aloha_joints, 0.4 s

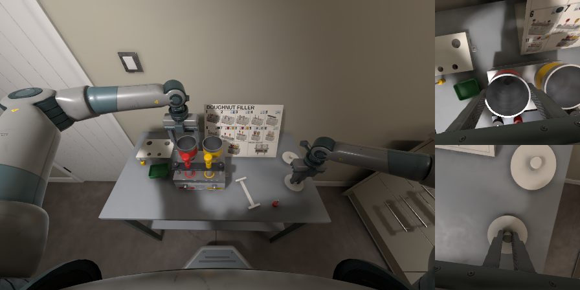R joints 67 66 -95 113 -110 70 -128, 480 -396 27, 0 0 -100, -2 -100 0, 20. L joints 88 34 -93 107 -94 86 -108, 577 140 194, 0 0 -100, -2 -100 0, 91. Torso joints 781. Base. Head 0 49. Camera 134 -1 703, 66 0 -75, 0 -100 0
[1.529, 0.595, -1.625, 1.870, -1.634, 1.504, -1.883, 0.71, 1.163, 1.157, -1.656, 1.976, -1.924, 1.220, -2.229, 0.16, 0.781, 0.000, 0.000, 0.000, -0.001, 0.850]

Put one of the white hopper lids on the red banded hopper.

[1.528, 0.593, -1.626, 1.868, -1.634, 1.503, -1.883, 0.83, 1.192, 1.135, -1.643, 2.011, -1.909, 1.267, -2.185, 0.08, 0.781, 0.000, 0.000, 0.000, -0.003, 0.849]
